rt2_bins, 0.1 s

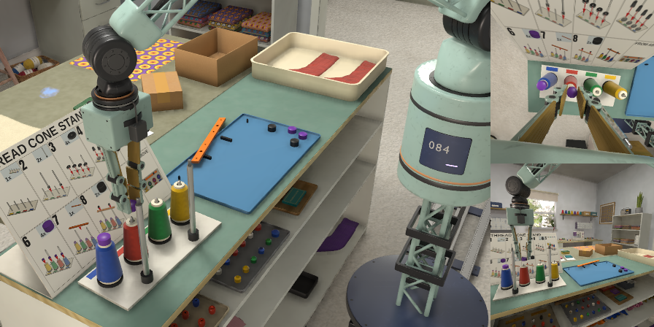R 829 -527 178, -2 0 -100, -100 4 2, 27. Base. Camera 1592 202 931, -73 -42 -54, -50 87 1

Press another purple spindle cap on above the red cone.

0 128 128 126 128 128 128 230 128 128 128
